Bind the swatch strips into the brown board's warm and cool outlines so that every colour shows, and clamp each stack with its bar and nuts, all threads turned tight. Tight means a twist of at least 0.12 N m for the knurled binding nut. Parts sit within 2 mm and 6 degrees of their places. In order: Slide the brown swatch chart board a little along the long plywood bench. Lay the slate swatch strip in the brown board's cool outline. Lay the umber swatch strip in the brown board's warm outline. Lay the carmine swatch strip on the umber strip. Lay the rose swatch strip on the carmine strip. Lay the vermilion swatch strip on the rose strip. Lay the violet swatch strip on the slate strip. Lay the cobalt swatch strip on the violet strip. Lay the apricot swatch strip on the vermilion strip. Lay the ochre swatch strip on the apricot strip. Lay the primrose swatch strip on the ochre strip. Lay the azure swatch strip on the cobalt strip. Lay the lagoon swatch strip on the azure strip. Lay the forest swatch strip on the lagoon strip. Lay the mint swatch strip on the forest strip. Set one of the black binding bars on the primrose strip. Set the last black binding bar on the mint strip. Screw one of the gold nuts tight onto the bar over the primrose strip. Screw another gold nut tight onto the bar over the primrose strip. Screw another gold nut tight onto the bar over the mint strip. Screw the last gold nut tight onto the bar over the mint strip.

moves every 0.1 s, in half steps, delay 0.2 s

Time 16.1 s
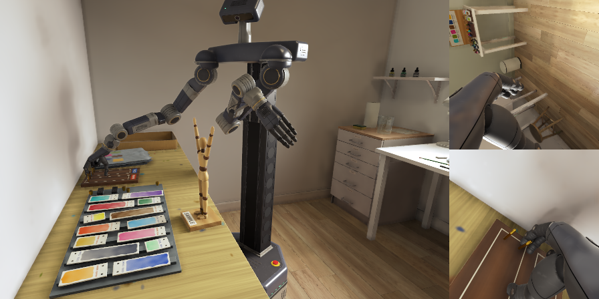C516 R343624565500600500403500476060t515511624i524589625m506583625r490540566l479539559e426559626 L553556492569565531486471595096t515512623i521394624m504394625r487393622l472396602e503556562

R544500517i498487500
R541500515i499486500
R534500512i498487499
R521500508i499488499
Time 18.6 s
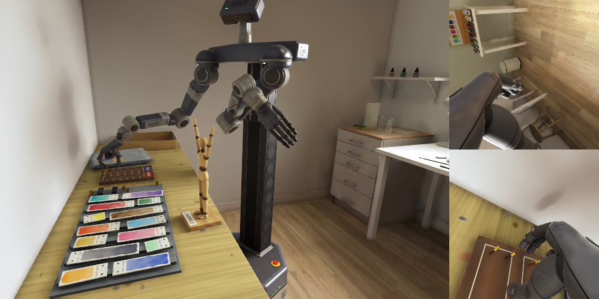C516 R356615570500600500400500504056t515511624i524582625m506583625r490540566l479539559e435565629 L553556492569565530486471595096t515512623i521394624m504394625r487393622l472396602e503556562

R526496511502584501500e482500446
R529498511502588501500e476494441
R529498511502588501500e471488438
R527498510502588501500e470482435
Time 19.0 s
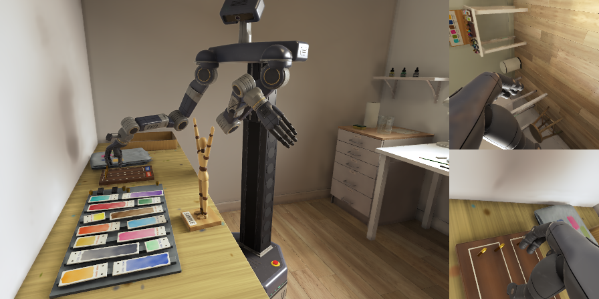C516 R362614572499600501426499567056t515511624i524582625m506583625r490540566l479539559e432565618 L553556492569565530486471595096t515512623i521394624m504394625r487393622l472396602e503556562

R526498511502588501500e473480434
R525498510503580500500e477480442
R523498509503566500500e481480454
R519498508502550501500
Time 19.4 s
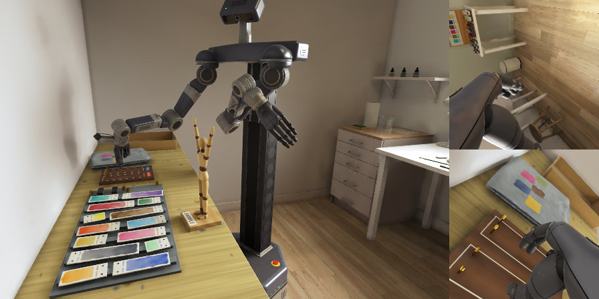C516 R367614575500600503479497598056t515511624i524582625m506583625r490540566l479539559e427562605 L553557492569565530486471595096t515512623i521394624m504394625r487393622l472396602e503556562

R515498506500534500500
R511498505500518500500
R506498502500506500500
hold
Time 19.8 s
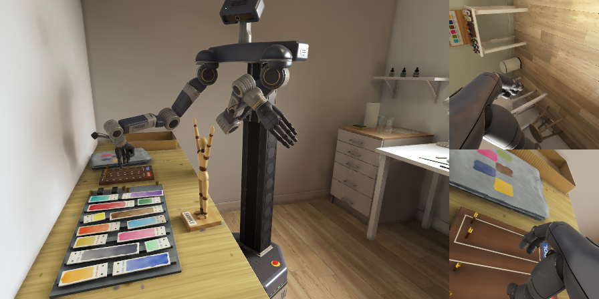C516 R370614576500600503501497600056t515511624i524582625m506583625r490540566l479539559e425560601 L553556492569565530486471595096t515512623i521394624m504394625r487393622l472396602e503556562

hold
hold
Re488492506
Re477482515
Re472476519
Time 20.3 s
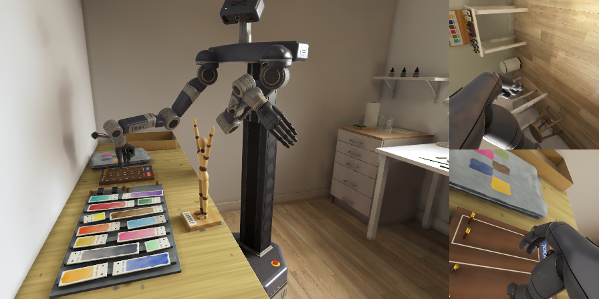C516 R370614575500600503501497600056t515511624i524582625m506583625r490540566l479539559e424559601 L553556492569565530486471595096t515512623i521394624m504394625r487393622l472396602e503556562

Re470472518
Re470468515
Re471466514
Re470464511
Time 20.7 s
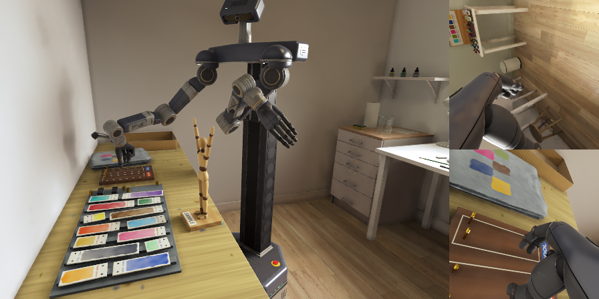C516 R370614576500600503501497600056t515511624i524582625m506583625r490540566l479539559e418553606 L553556492569565531486471595096t515512623i521394624m504394625r487393622l472396602e503556562

Re470462508
Re471460506
Re472460502
Re474458499
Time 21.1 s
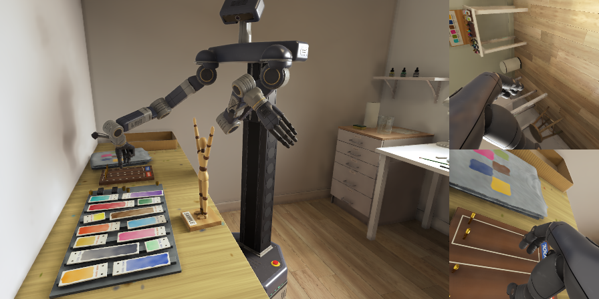C516 R370614576500600503501497600056t515511624i524582625m506583625r490540566l479539559e412545608 L553556492569565530486471595096t515512623i521394624m504394625r487393622l472396602e503556562

Re476456495
Re477454491
Re479454488
Re482454484
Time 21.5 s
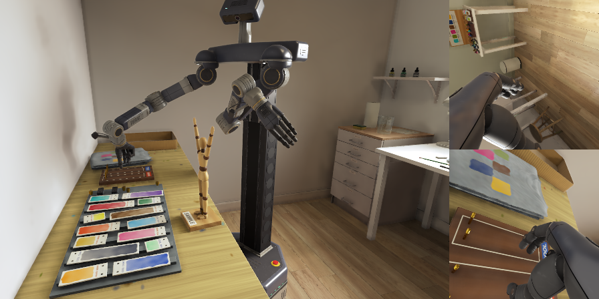C516 R370614576500600503501497600056t515511624i524582625m506583625r490540566l479539559e406536608 L553556492569565530486471595096t515512623i521394624m504394625r487393622l472396602e503556562

Re486460482
hold
hold
hold
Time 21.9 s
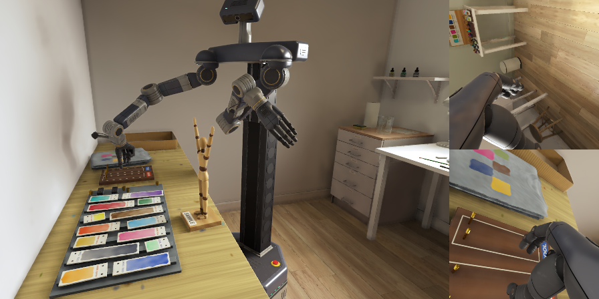C516 R370614575500600503501497600056t515511624i524582625m506583625r490540566l479539559e403528605 L553556492569565530486471595096t515512623i521394624m504394625r487393622l472396602e503556562

hold
R502498501 B503503502
B510513506
B519524511
B524530513
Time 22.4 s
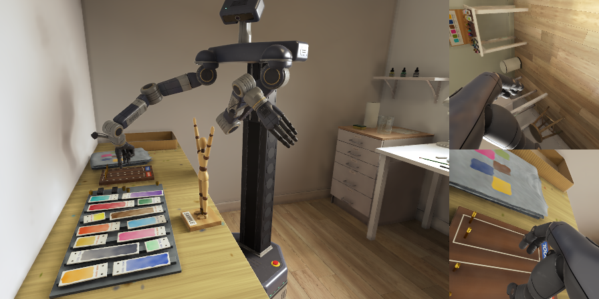C516 R370614573500600503501497600056t515511624i524582625m506583625r490540566l479539559e404528602 L553556491569565531485472595096t515512623i521394624m504394625r487393622l472396602e503556559

B522527512
B514516508
hold
B500499500
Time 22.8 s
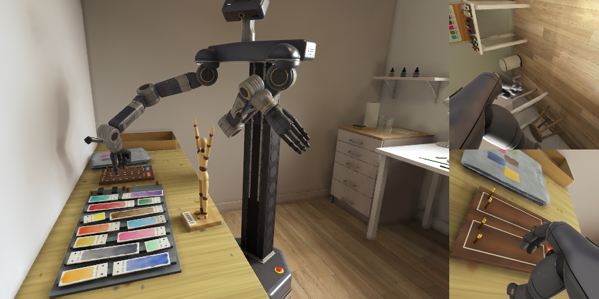C516 R373614550500600504497496600056t515511624i524582625m506583625r490540566l479539559e405528583 L559558474568565534482470594096t515512623i521394624m504394625r487393622l472396602e506556544

B499500500
B501502501
B503503502
B504505502
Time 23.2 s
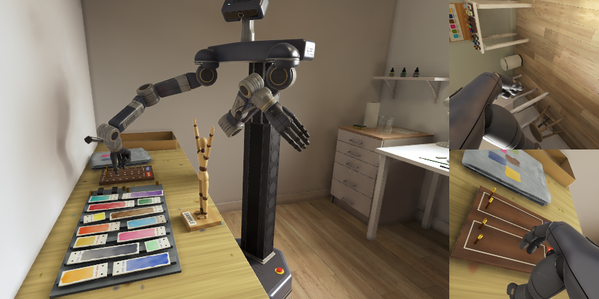C516 R372614554500600503497497600056t515511624i524582625m506583625r490540566l479539559e405528584 L559556478568565533482472594096t515512623i521394624m504394625r487393622l472396602e506556544

B504505502
B505505502
B505506503
B505507503
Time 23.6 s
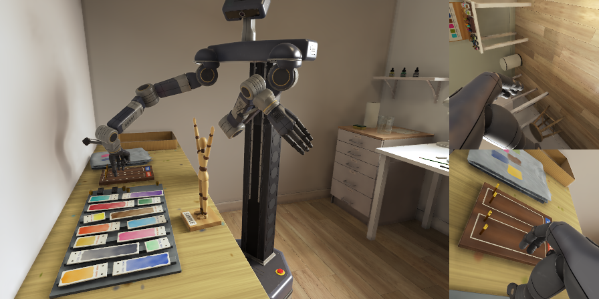C516 R373614548500600503496497600056t515511624i524582625m506583625r490540566l479539559e405528580 L560556474568565534481471594096t515512623i521394624m504394625r487393622l472396602e507556541

B505507503
B506507503
B506507504
B507508504
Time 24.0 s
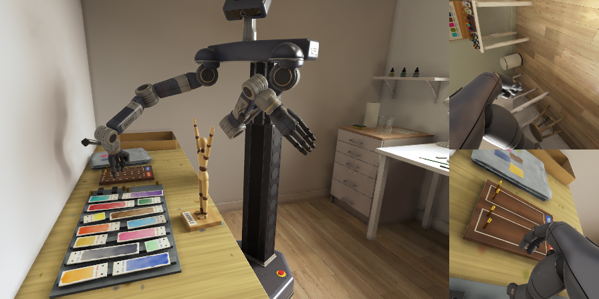C516 R374614543500600503495497600056t515511624i524582625m506583625r490540566l479539559e406528575 L562557470567565535480471594096t515512623i521394624m504394625r487393622l472396602e508556537

B507508504
B507508503
B506508504
B507508504
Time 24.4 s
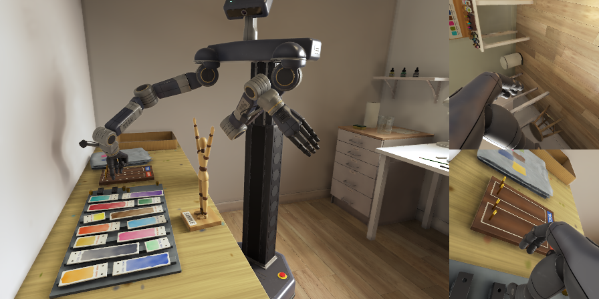C516 R375614537500600503494497600056t515511624i524582625m506583625r490540566l479539559e406528569 L563556466567565535479471593096t515512623i521394624m504394625r487393622l472396602e509556533

B507508504
B506508503
B506507503
B506507504
